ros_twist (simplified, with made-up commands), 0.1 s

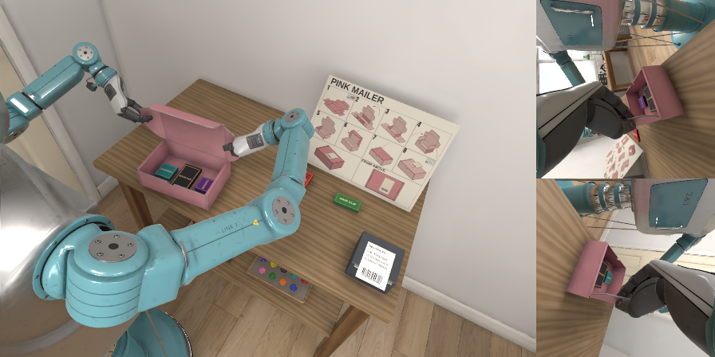R 570 -121 166, 38 63 -68, -86 51 0, 0, tips 15 38 123, 20 50 124, 5 56 125. L 535 179 167, 48 -55 -68, 76 65 1, 0, tips 15 -38 123, 20 -50 123, 4 -55 125. Base. Camera -12 -475 841, 60 25 -76, 47 -88 8

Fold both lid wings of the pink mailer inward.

right_twist: {linear: {x: -0.071, y: 0.042, z: -0.004}, angular: {x: -0.03, y: -0.01, z: -0.64}}
right_gripper: {position: 0.000}
right_thumb: {thumb_x: 0.000, thumb_y: 0.000, thumb_z: 0.000}
right_index: {index_x: 0.000, index_y: 0.000, index_z: 0.000}
right_middle: {middle_x: 0.000, middle_y: 0.000, middle_z: 0.000}
left_twist: {linear: {x: -0.063, y: -0.058, z: -0.003}, angular: {x: 0.00, y: 0.02, z: 0.69}}
left_gripper: {position: 0.000}
left_thumb: {thumb_x: 0.000, thumb_y: 0.000, thumb_z: 0.000}
left_index: {index_x: 0.000, index_y: 0.000, index_z: 0.000}
left_middle: {middle_x: 0.000, middle_y: 0.000, middle_z: 0.000}
cmd_vel: {linear: {x: 0.000, y: 0.000}, angular: {z: 0.00}}
